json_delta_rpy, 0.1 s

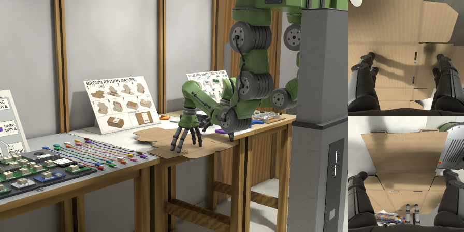R 480 -155 20, 11 31 -94, -99 0 -12, 126, tips 18 -87 138, 18 85 141, -18 101 131, -18 -101 131. L 458 90 15, 9 0 -100, 0 100 0, 126, tips 19 74 147, 18 -75 147, -18 -74 146, -18 74 147. Base. Camera -755 1527 500, 66 -73 -18, -74 -67 0

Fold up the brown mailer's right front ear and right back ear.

{"right": {"position": {"x": -0.4, "y": 0.2, "z": -4.1}, "rotation": {"roll": -0.2, "pitch": -0.5, "yaw": 0.1}}, "left": {"position": {"x": -0.5, "y": -0.6, "z": 0.3}, "rotation": {"roll": 0.2, "pitch": -1.0, "yaw": 0.1}, "grip": 0.94}}
